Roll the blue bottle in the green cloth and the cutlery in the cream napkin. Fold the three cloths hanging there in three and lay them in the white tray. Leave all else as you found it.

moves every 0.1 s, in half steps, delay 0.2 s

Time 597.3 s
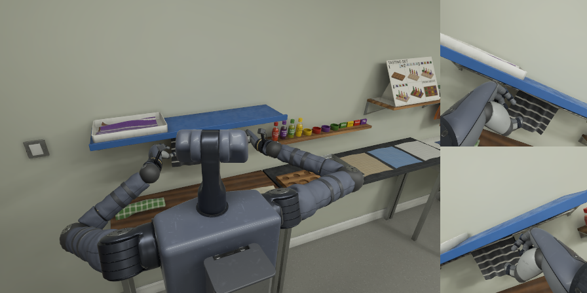C527 R515638541408534521510469595017t515525624i515569625m507544574r490540566l478539559e616635455 L445637514553534578572531437017t515475624i515431625m507456574r490459566l478461560e383664413

R500536500e500536500 L500534500e498536501
R500536500e500538500 L500536500e498538501
R500542500e500542500 L500542500e500542500
R500542500e500542500 L500540500e500542500
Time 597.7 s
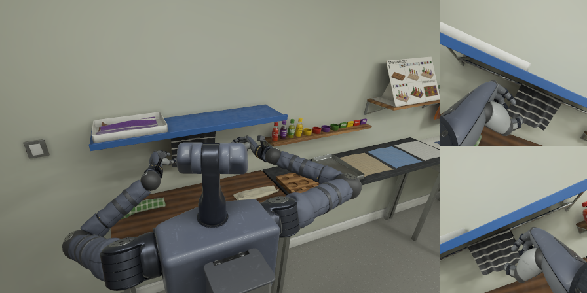C527 R515645541408534521510469594017t515525624i515569625m507544574r490540566l478539559e616642455 L445645513553534578572531438017t515475624i515431625m507456574r490459566l478461560e383672413

R500538500e500540500 L500540500e500540500
R500538500e500540500 L500540500e499540498
R500538500e500538500 L500538500e499538498
R499536498e500536500 L499534498e498536501
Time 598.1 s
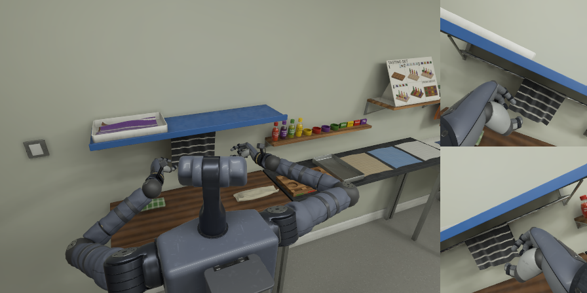C527 R515654541408534521510469594017t515525624i515569625m507544574r490540566l478539559e616651455 L445654514553534578572531437017t515475624i515431625m507456574r490459566l478461560e383681414

R499534498e500538500 L499534498e498536501
R500530500e500538500 L500530500e499534503
R500522500e500528500 L500522500e499526503
R500512500e500516500 L500512500e499514503
